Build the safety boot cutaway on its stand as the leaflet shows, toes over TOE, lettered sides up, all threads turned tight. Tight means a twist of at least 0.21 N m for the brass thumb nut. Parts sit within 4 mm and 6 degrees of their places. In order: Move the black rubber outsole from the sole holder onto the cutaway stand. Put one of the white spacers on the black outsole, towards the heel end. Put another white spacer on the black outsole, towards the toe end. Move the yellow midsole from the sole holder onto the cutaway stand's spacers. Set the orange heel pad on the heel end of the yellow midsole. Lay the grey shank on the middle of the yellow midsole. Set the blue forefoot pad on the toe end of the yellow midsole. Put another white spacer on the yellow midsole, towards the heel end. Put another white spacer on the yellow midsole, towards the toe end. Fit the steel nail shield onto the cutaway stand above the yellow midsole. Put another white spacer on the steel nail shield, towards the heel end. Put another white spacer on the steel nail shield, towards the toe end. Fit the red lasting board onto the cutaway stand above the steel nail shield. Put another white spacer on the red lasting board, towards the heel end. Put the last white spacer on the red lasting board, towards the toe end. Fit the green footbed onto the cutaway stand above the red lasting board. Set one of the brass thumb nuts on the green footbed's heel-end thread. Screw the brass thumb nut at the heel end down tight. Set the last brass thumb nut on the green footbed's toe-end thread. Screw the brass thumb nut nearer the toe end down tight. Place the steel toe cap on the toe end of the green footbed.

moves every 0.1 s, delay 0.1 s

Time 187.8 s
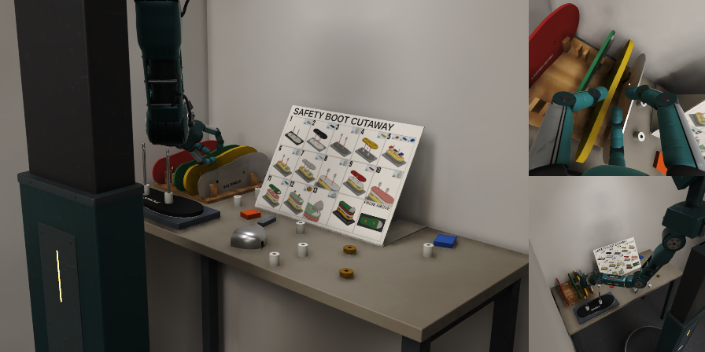C516 R468619733555561557572500430031t500475652i521512651m480511651e452576623

R505515506t500498502i504502502m495503502
R505514504t500498502
hold
R500503501
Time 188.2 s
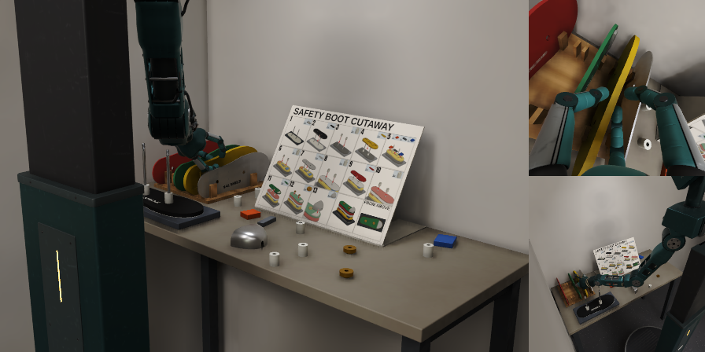C516 R470626736555561557572500430029t500477652i520511652m480511652e453574627

hold
hold
Rt500503500i498499501m501499501
Rt500505500i496498501m503498501
Rt500506500i496497500m504498500
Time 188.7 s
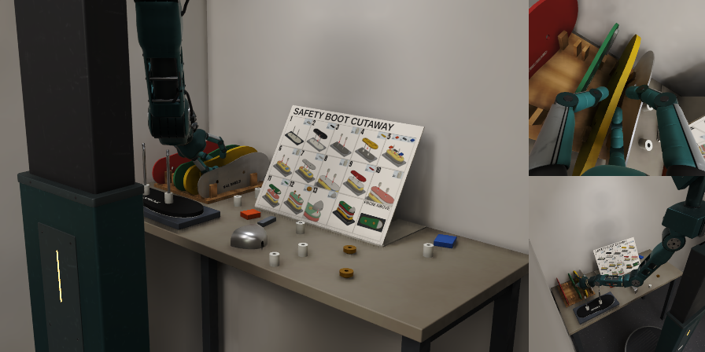C516 R469626736555561557572500430030t500478653i520512653m479512653e453574627

Rt500505500i494497500m505497500
Rt500505500i494497500m505497500
Rt500505500i495497500m505497500
Rt500500499i499499499m505497499
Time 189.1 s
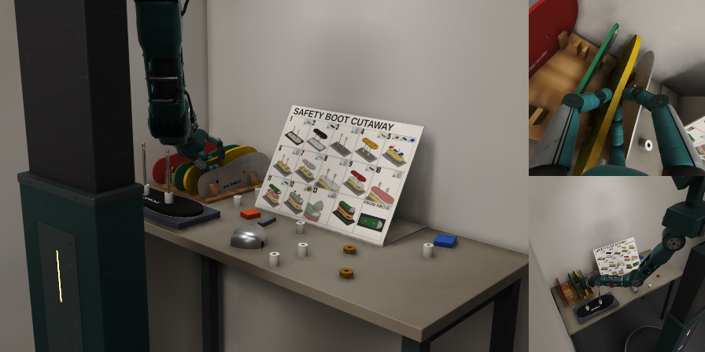C516 R469626736555561557572500430019t500483653i515509653m484509653e453574627

Rt500507497i492495496m507496497
Rt500519490i477487486m520488487
Rt500530482i467481474m531482475
R500498500t500533478i467481471m532482472
R500489499t500535477i473483475m527484477
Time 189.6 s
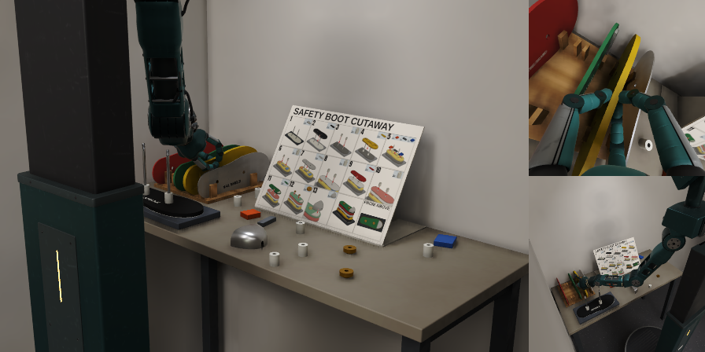C516 R469626736555561557572500430006t500483653i507504650m492504650e453574627

R500479500t500534478i474484476m525485478
R500470500i475484477m524484478
R500465499500499499500i475483477m524484479
R501463496501498498500i476483477m523484479
